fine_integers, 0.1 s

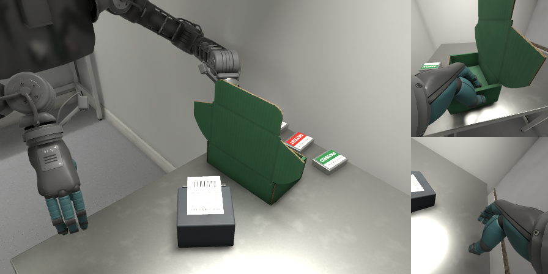R 554 -149 136, 0 0 -100, 97 -26 0, 65, tips 15 7 125, 21 87 126, 4 87 125, -12 87 122. L 506 277 61, 5 -54 -84, -100 -8 -1, 5, tips 15 -35 124, 20 -56 125, 4 -55 125, -12 -56 121. Camera 1042 -249 630, -60 53 -60, 65 76 0
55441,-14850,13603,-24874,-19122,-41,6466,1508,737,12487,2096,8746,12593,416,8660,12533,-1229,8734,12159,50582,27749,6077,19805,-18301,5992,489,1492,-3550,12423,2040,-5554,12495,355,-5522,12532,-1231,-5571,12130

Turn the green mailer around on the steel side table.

55432,-14873,13608,-24877,-19127,-42,6482,1522,702,12486,2093,8725,12593,413,8640,12531,-1233,8714,12158,50557,26056,5982,21416,-16691,6464,0,1620,-4906,11995,2010,-4843,12229,405,-4946,12263,-1217,-5503,12082
